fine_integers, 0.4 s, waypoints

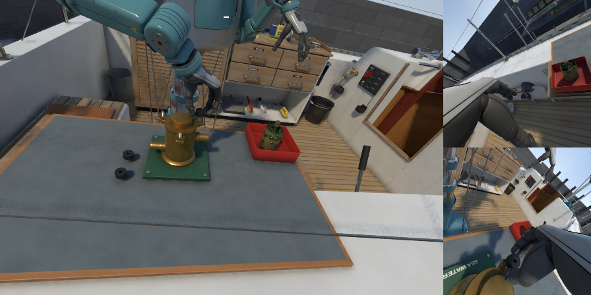R 381 -285 173, 1 -1 -100, 25 97 -1, 33, tips 16 24 124, 24 71 125, 6 71 125. L 368 179 285, 0 0 -100, -100 0 0, 96, tips 15 12 123, 21 -106 124, 4 -106 125. Base. Camera 721 -654 464, -43 65 -63, 73 66 19
38135,-28464,17261,3960,31082,-200,3257,1564,2362,12405,2407,7096,12512,607,7142,12519,36833,17915,28469,-22213,22210,-1,9600,1513,1198,12309,2122,-10566,12424,412,-10620,12530,0,0,0

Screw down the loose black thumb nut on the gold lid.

38147,-28410,17315,-9415,29973,-106,3179,1503,2457,12419,2406,6899,12511,606,6896,12517,36858,17901,28471,-22216,22214,-1,9600,1513,1199,12309,2122,-10567,12424,412,-10620,12530,-4,-2,1
